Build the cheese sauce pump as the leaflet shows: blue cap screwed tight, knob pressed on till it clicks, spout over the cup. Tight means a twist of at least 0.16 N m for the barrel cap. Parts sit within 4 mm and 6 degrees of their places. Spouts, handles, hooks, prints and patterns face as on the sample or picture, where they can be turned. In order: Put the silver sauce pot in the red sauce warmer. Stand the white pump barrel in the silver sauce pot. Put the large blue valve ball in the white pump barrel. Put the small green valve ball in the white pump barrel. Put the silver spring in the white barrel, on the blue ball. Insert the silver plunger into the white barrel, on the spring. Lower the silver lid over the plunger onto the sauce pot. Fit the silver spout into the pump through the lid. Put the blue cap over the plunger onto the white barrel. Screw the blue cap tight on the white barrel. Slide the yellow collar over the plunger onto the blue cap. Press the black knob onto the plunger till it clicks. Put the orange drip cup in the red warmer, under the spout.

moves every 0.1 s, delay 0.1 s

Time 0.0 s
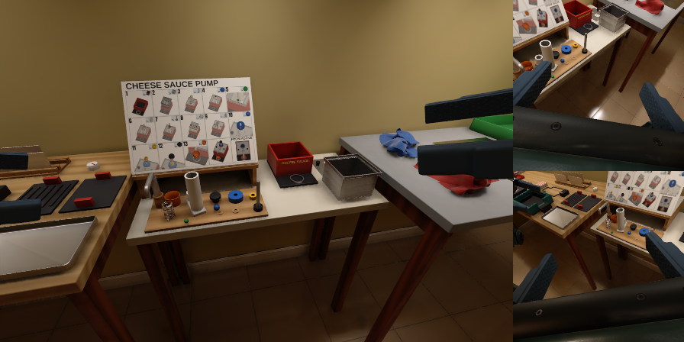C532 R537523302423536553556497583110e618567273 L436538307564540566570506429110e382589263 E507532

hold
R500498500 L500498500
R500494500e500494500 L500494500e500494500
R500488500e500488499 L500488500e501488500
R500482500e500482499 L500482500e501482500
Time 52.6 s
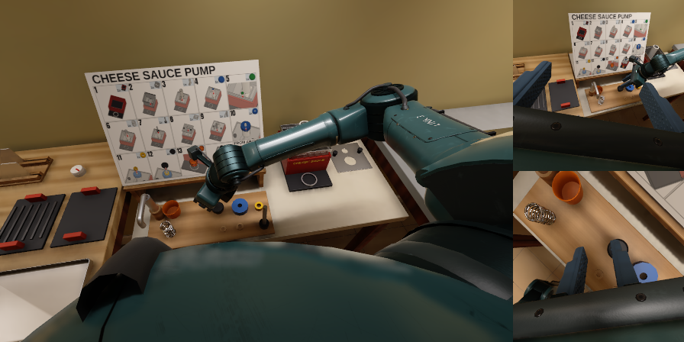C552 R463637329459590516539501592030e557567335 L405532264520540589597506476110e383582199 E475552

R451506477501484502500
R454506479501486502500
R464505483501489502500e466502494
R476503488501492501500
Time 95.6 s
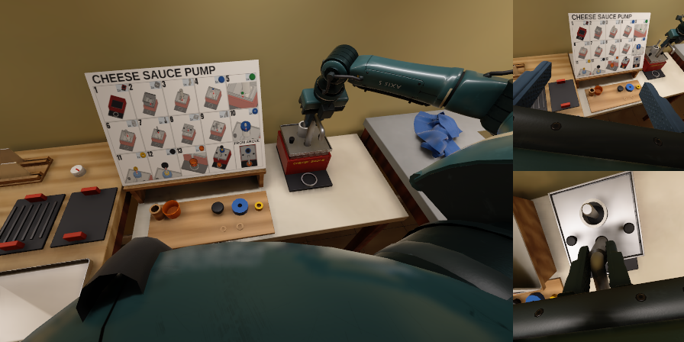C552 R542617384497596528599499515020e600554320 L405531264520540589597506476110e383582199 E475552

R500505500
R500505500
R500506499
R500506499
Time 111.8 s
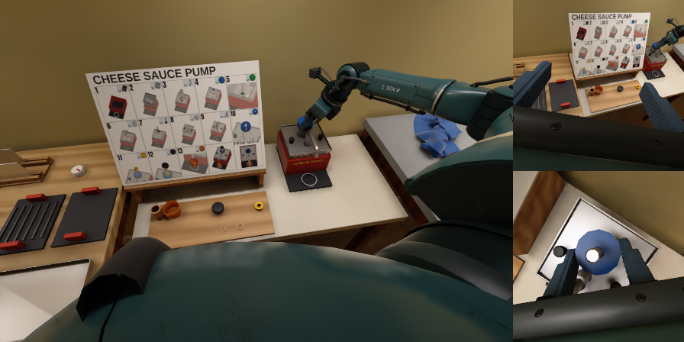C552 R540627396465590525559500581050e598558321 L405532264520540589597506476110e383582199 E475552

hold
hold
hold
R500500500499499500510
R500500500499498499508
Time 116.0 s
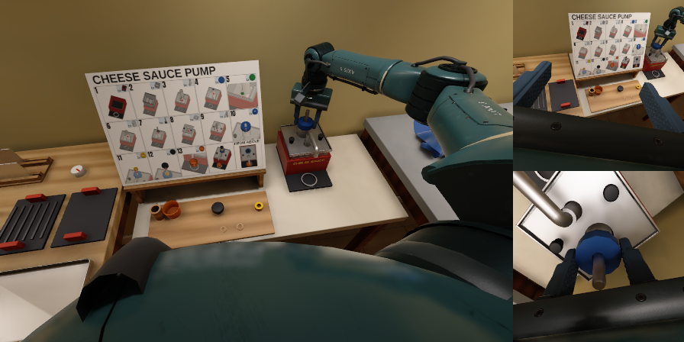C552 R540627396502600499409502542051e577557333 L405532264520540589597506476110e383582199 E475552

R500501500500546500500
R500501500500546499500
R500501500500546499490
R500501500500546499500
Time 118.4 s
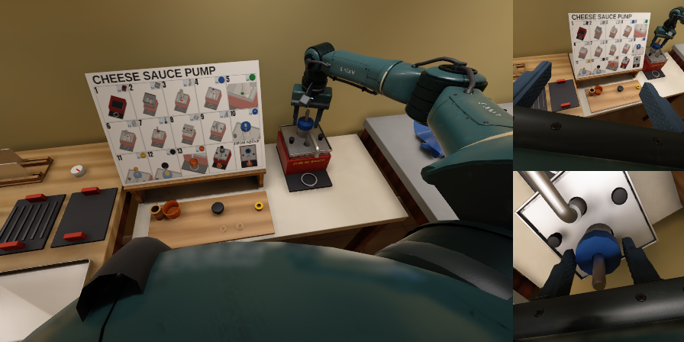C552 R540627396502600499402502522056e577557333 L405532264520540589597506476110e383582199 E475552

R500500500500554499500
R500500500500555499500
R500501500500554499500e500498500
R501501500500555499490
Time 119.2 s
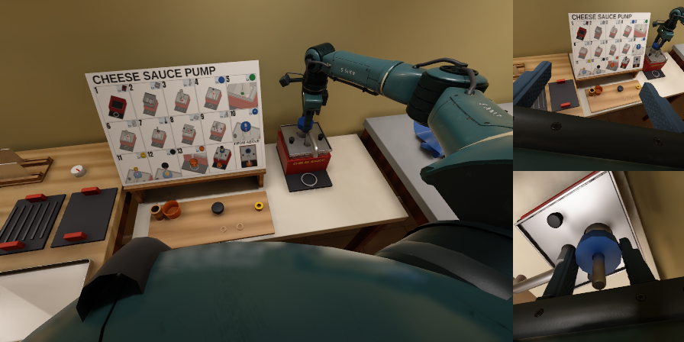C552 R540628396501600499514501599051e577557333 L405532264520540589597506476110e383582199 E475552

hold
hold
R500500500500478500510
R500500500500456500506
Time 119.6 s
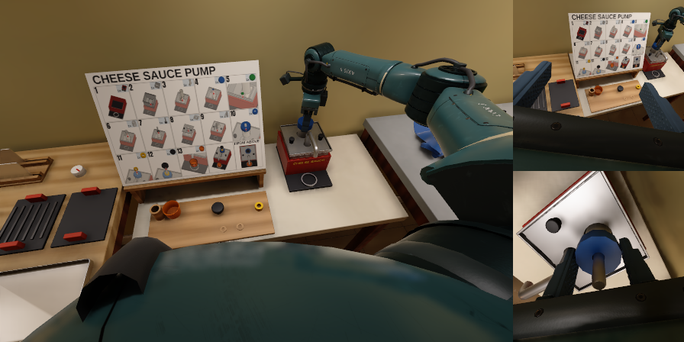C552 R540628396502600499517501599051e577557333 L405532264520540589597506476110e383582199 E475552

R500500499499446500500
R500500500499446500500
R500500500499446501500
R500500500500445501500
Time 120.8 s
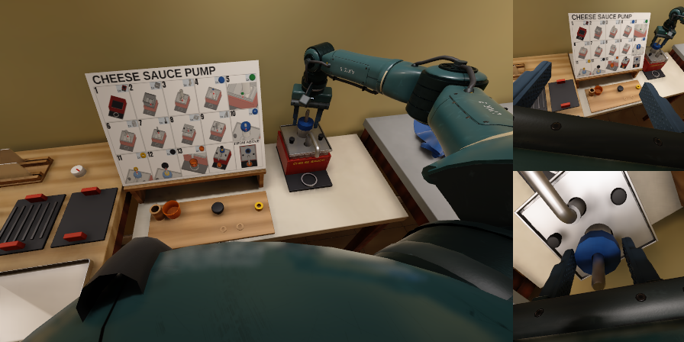C552 R540627396502600499402502522057e577557333 L405532264520540589597506476110e383582199 E475552

R500501500500554499500
R501501500500554499500
R501501500500555499500
R501501500500555499500
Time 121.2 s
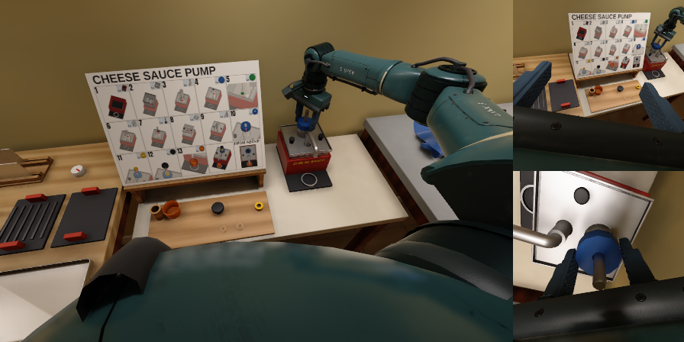C552 R540627396501600499436502577051e577557333 L405532264520540589597506476110e383582199 E475552

R501501500500554499490
R500501500499551499500
R500501500499533499500
R500501500499513499500
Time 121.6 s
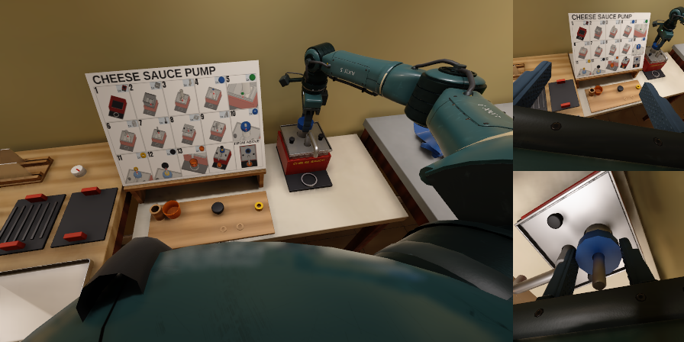C552 R540627396501600499514501599050e577558333 L405532264520540589597506476110e383582199 E475552

hold
hold
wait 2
R501500499500478500510
R501500499500456500506
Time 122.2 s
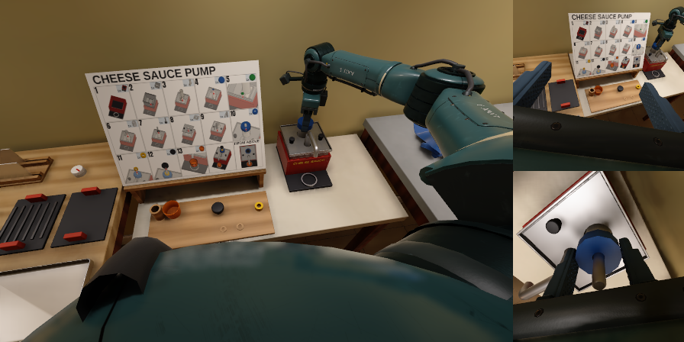C552 R540627396501600499519501598050e576558333 L405532264520540589597506476110e383582199 E475552

R500500500500446500500
R499500500499445500500
R499499500499445501500
R500499500499446501500
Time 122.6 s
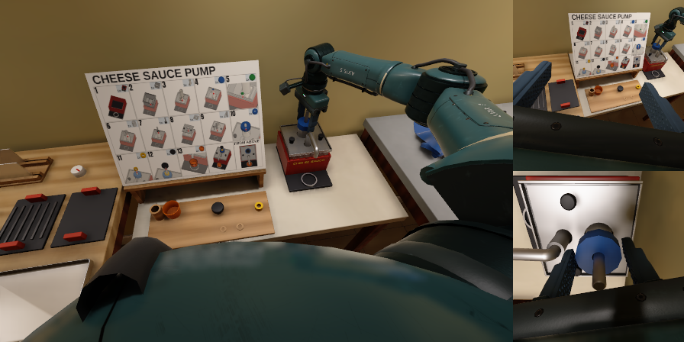C552 R540628396502600499452502588056e577558333 L405532264520540589597506476110e383582199 E475552

R500500500500446501500
R500500500500449500500
R500500500500467500500
hold
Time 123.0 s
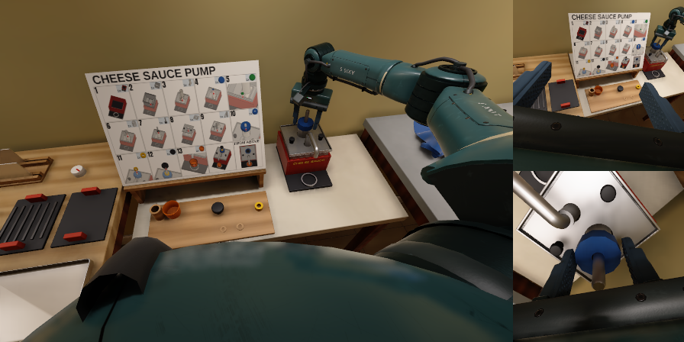C552 R540627396502600499405502531056e577557333 L405532264520540589597506476110e383582199 E475552

R500500500500498500500
hold
R500500500500504500488
R500500500500522500500
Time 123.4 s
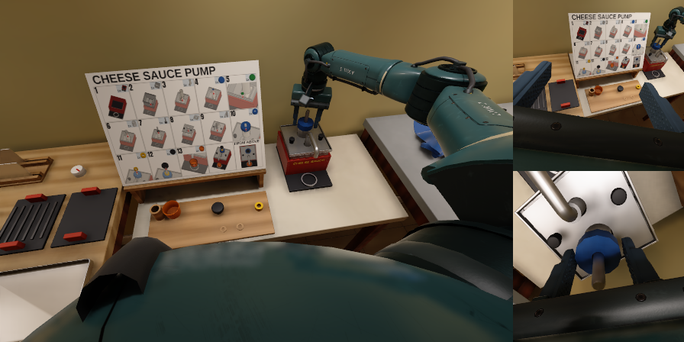C552 R540627396502600499402502519056e577557333 L405532264520540589597506476110e383582199 E475552

R500500500500542500500
R500500500500552500500
R500500500500554499500
R500500500500554499490
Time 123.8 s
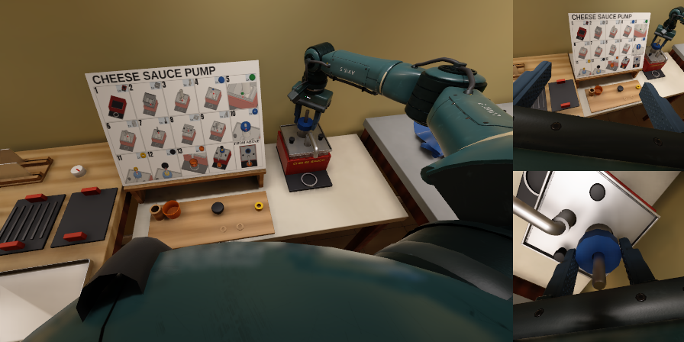C552 R540627396501600498423502563051e577557333 L405532264520540589597506476110e383582199 E475552

R500501500500555499500
R501501500500555499500e500499500
R501501500500552499500
R501501500500533499500
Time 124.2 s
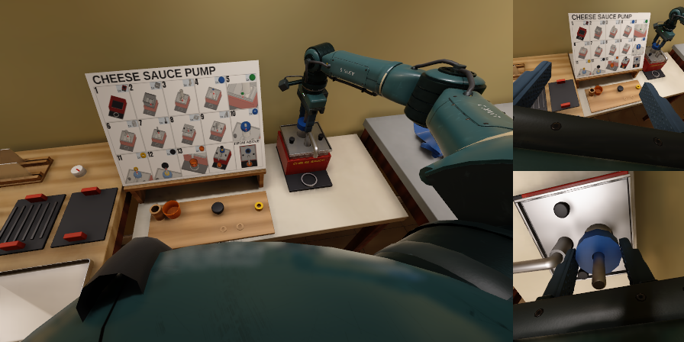C552 R540628396501600499490501599051e577558333 L405532264520540589597506476110e383582199 E475552

R500500500
hold
hold
R500500500499479500510
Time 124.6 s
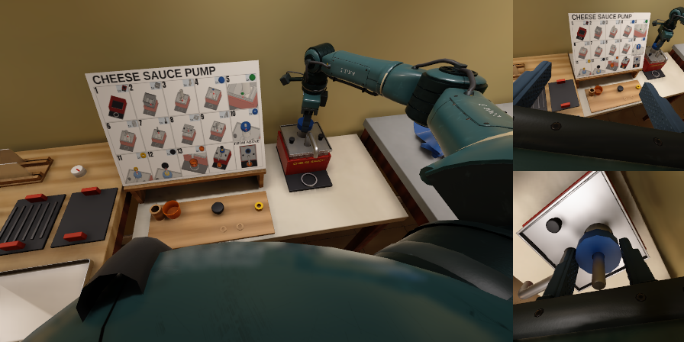C552 R540628396501600499519501598051e577558333 L405532264520540589597506476110e383582199 E475552

R500500500499457500506
R499500500500446500500
R500499500500446500500
R500499500500446501500
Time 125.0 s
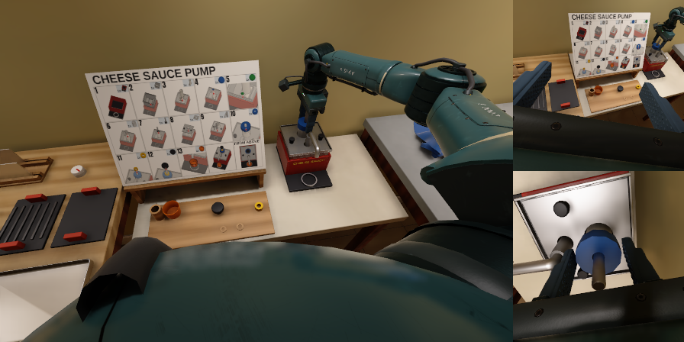C552 R540628396502600499470502595057e577557333 L405532264520540589597506476110e383582199 E475552

R500500500500445501500
R500500500500445500500
R500500500500449500500
R500500500500467500500
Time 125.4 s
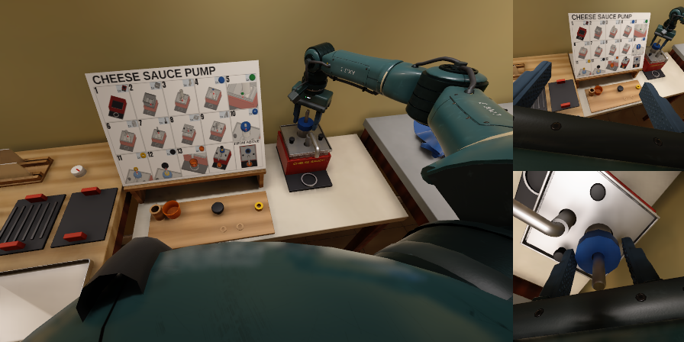C552 R540627396501600499416502555057e577557333 L405532264520540589597506476110e383582199 E475552

hold
hold
hold
R500500500500522500488
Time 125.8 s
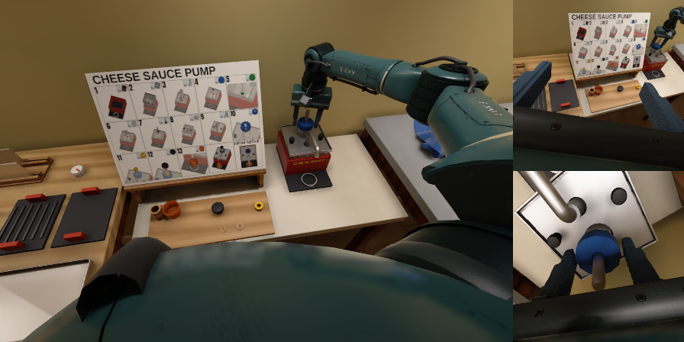C552 R540627396502600499402502519057e577557333 L405532264520540589597506476110e383582199 E475552

R500500500500544500500
R500500500500554500500
R500500500500554499500
R500500500500555499500
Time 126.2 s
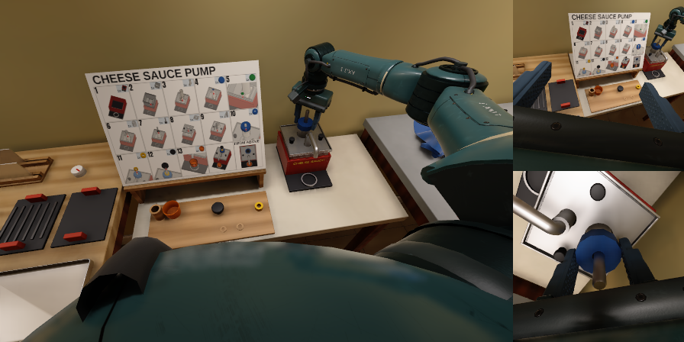C552 R540627396501600499422502563050e577557333 L405532264520540589597506476110e383582199 E475552

R500500500500555499491
R501501500500555500500
R501501500500552499500
R500500500500533499500
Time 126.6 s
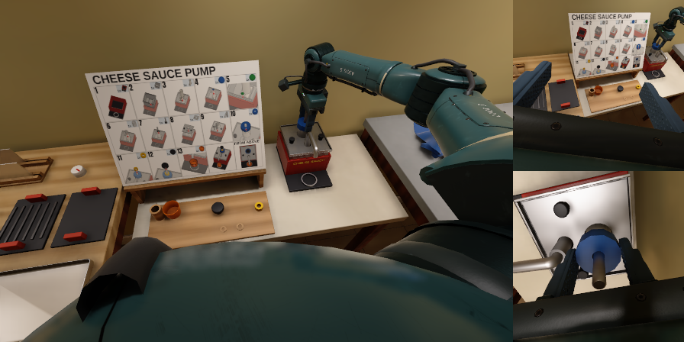C552 R540627396501600499490501599050e577558333 L405532264520540589597506476110e383582199 E475552

R500500500499513499500
hold
hold
R500500499500478500510
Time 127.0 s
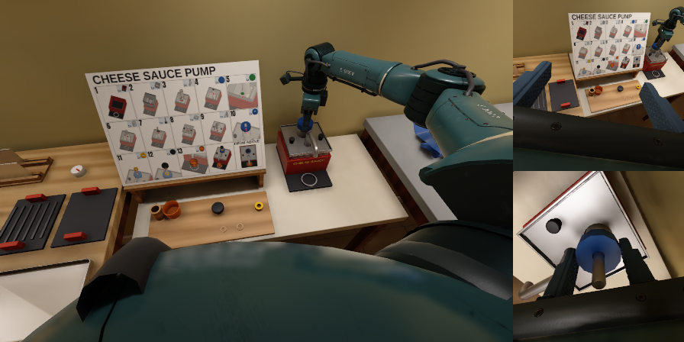C552 R540627396501600499520501598050e577558333 L405532264520540589597506476110e383582199 E475552

R500500499500456500507
R500500500499445500500
R500500500499445500500
R500500500500446500500
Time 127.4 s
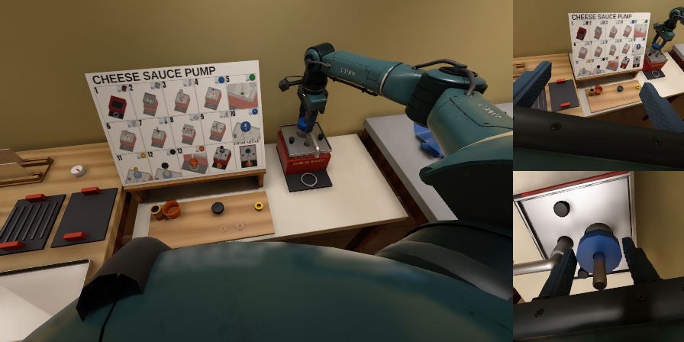C552 R540628396502600499470502595057e577558333 L405532264520540589597506476110e383582199 E475552

R500499500500445501500
R500499500500445501500
R500500500500449501500
R500500500500467500500
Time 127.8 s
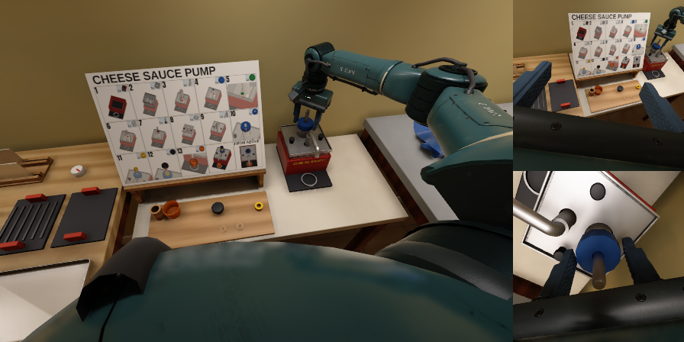C552 R540627396501600499412502547057e577557333 L405532264520540589597506476110e383582199 E475552

R500500500500487500500
hold
hold
R500500500500522499488
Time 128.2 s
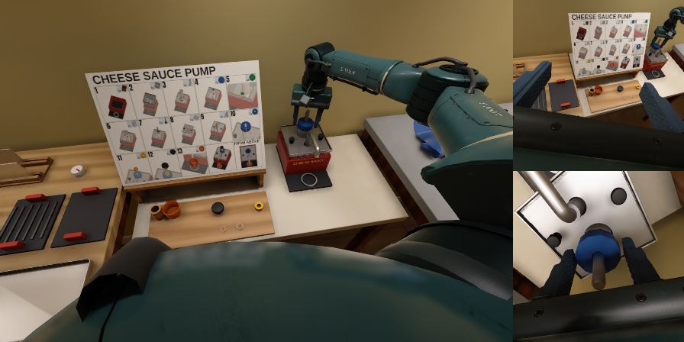C552 R540627396501600499402502519057e577557333 L405532264520540589597506476110e383582199 E475552

R500501500500544499500
R500501500500554500500e499498502
R500501500500554500500
R500501500500555499500
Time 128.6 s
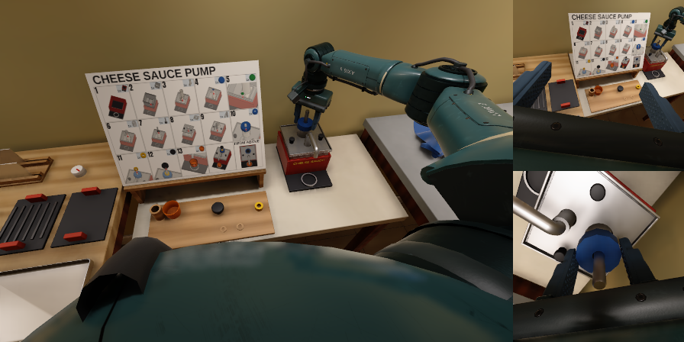C552 R540627396502600499423502563051e577557333 L405532264520540589597506476110e383582199 E475552

R500501500500556499500
R501501500500555499490
R501501500500551499500
R501501500499533500500
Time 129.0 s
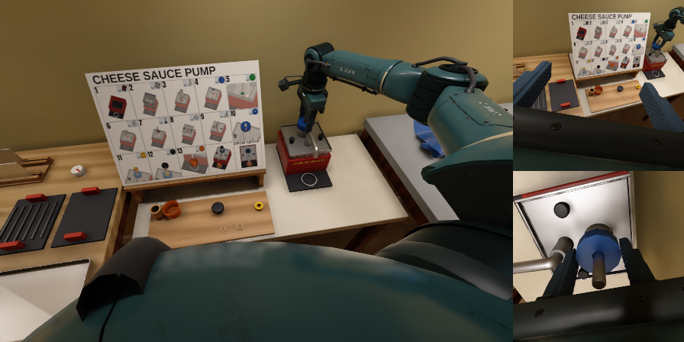C552 R540627396502600499481501598051e577557333 L405532264520540589597506476110e383582199 E475552

R500501500499513500500
hold
hold
hold
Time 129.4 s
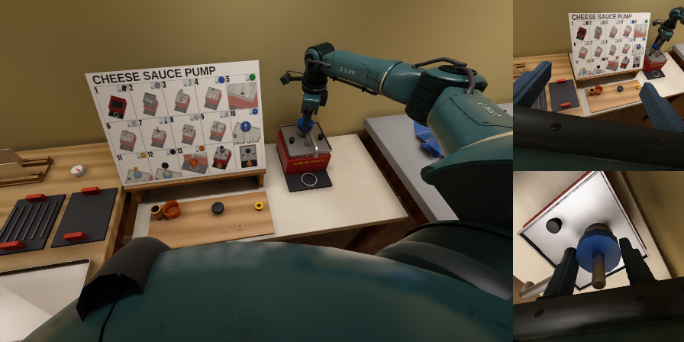C552 R540627396501600499520501598051e577557333 L405532264520540589597506476110e383582199 E475552

hold
R500500500500478500510
R500500500500456500506
R500500500499446500500
R500500500499446501500
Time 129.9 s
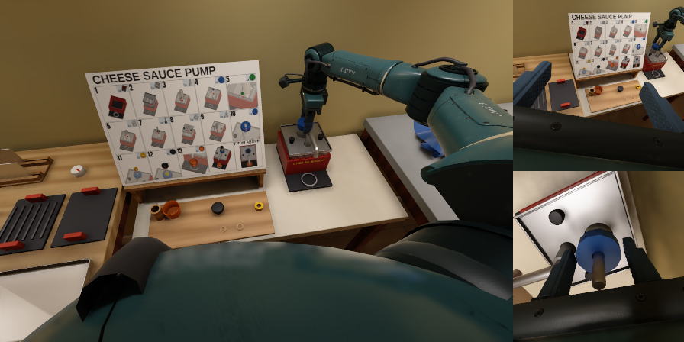C552 R540627396502600499490501599057e577557333 L405532264520540589597506476110e383582199 E475552

R500500500500445501500
R500499500500445501500
R500499500500445500500
R500499500500449500500
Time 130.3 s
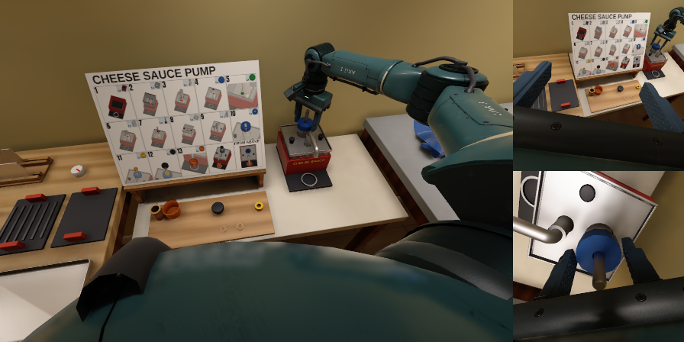C552 R540628396502600499429502570057e577557333 L405532264520540589597506476110e383582199 E475552

R500500500500467500500
R500500500500487500500
hold
hold
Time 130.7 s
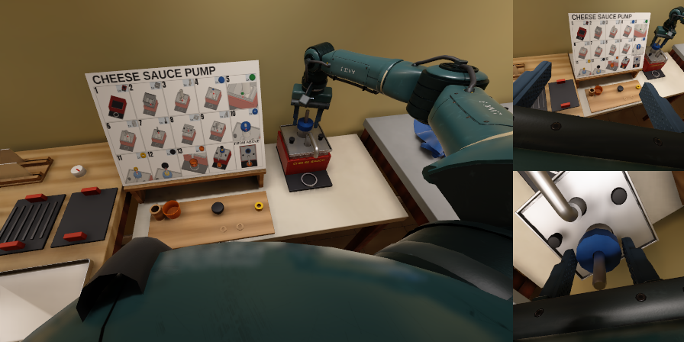C552 R540627396502600499402502519057e577556333 L405532264520540589597506476110e383582199 E475552

R500500500500522500488
R500500500500544500500
R500501500500554500500
R500501500500554500500
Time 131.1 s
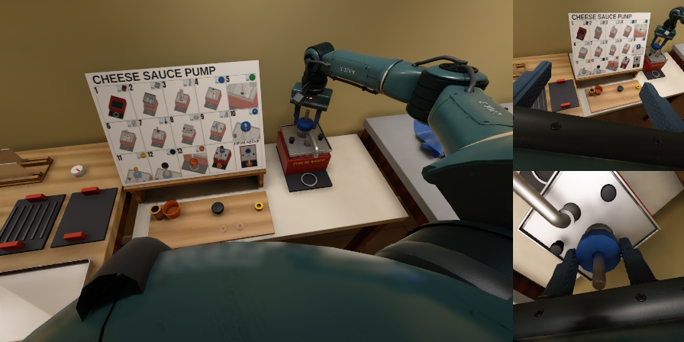C552 R540627396502600499412502547051e577557333 L405532264520540589597506476110e383582199 E475552

R500501500500554499500
R500501500500555499500
R500501500500555499490
R501501500500552499500
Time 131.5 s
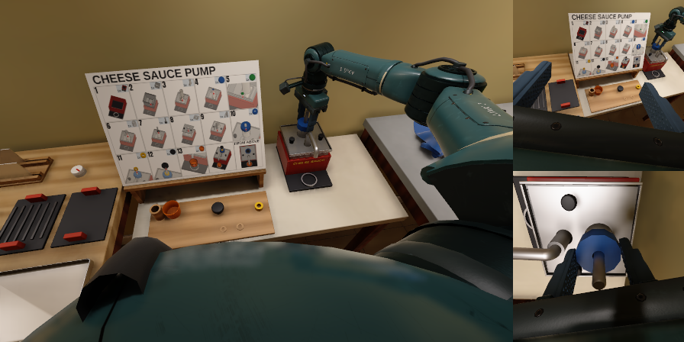C552 R540627396502600499461502592051e577557333 L405532264520540589597506476110e383582199 E475552

R501500500500533500500
R500500500500513500500
hold
hold
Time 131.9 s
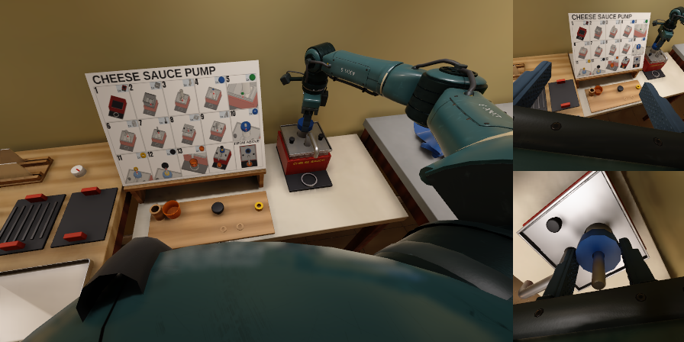C552 R540627396501600499519501598050e577558333 L405532264520540589597506476110e383582199 E475552

hold
hold
R500500500500478500510
R500500500500456500506
R500500500500446500500
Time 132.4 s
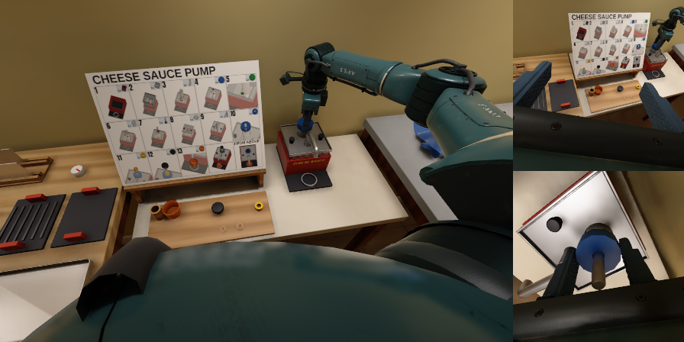C552 R540627396501600499509501600052e577558333 L405532264520540589597506476110e383582199 E475552

R500500500500446501500
R500500500499445501500
R500500500499445500500
R500500500500445500500
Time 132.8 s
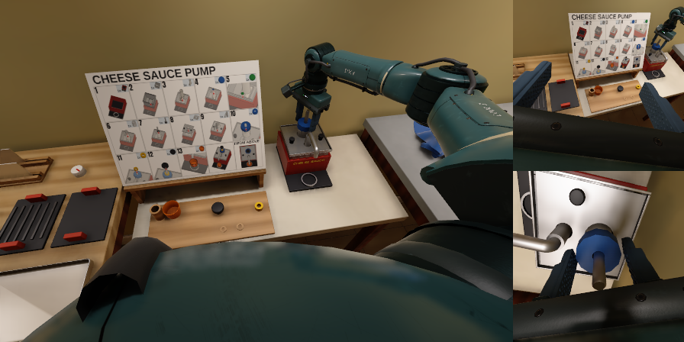C552 R540627396501600499437502577056e577557333 L405532264520540589597506476110e383582199 E475552

R500500500500449501500
R500500500500467501500
R500500500500487500500
hold
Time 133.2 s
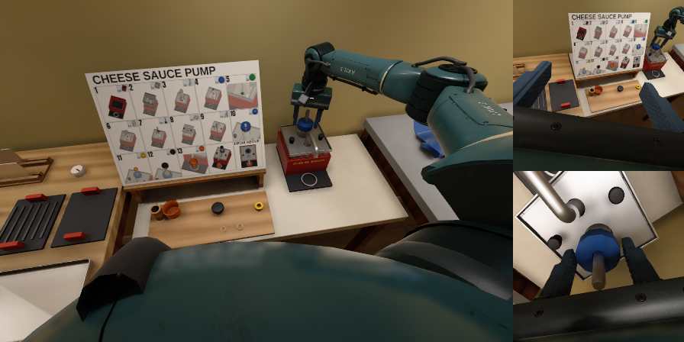C552 R540627396501600498402502521056e577557333 L405532264520540589597506476110e383582199 E475552

hold
R500500501500523500488
R500500501500544500500
R500500500500554499500
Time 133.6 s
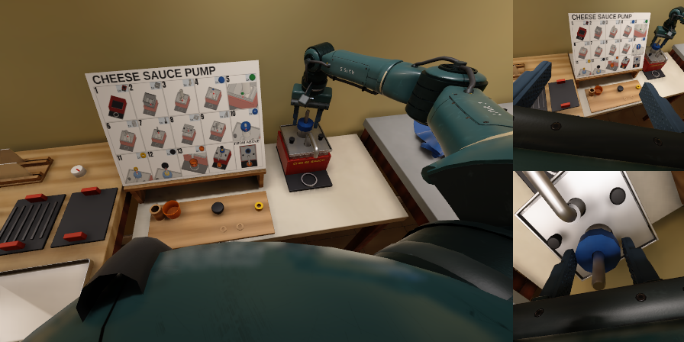C552 R540627396502600499404502530056e577557333 L405532264520540589597506476110e383582199 E475552

R500500499500555499500
R500500499500555499500
R500501500500555499500
R500501500500555499490
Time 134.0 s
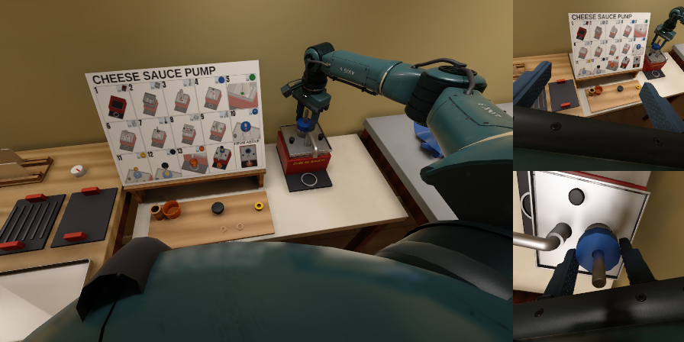C552 R540627396502600499453502588050e577558333 L405532264520540589597506476110e383582199 E475552

R500501500500551500500e500498501
R501501499500533500500
R500500500499513500500
R500500500
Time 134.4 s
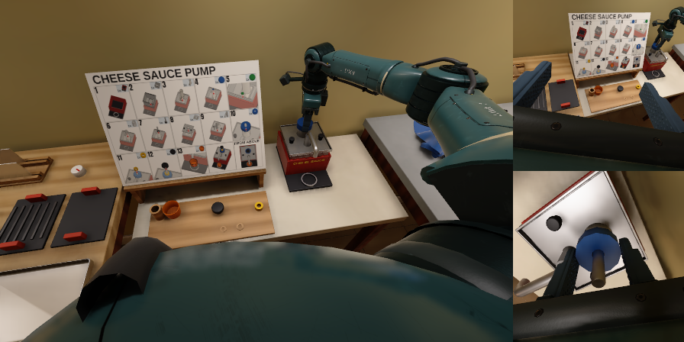C552 R540627396501600499518500598050e577557333 L405532264520540589597506476110e383582199 E475552

hold
R500500499500496500510
R500500499499478500507
R500500500499458500500
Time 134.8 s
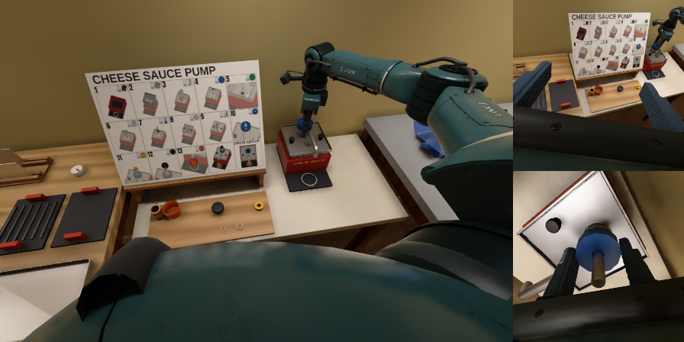C552 R540627396501600499518500598051e577557333 L405532264520540589597506476110e383582199 E475552

R499500500500448500500
R500500500500446501500
R501499500500446501500
R500499501500445501500
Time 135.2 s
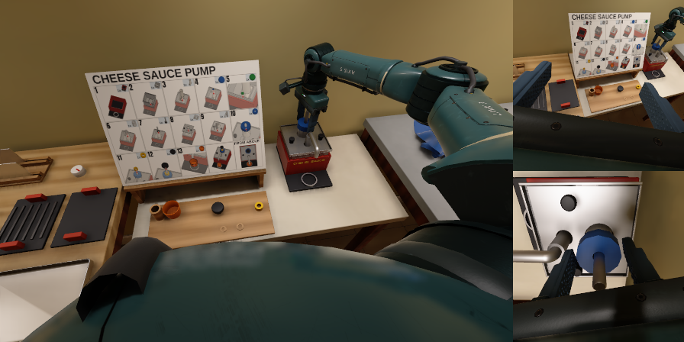C552 R540627396502600499453502588057e577557333 L405532264520540589597506476110e383582199 E475552

R500500500500445500500
R499500500500449500500
R500500500500467500500
hold
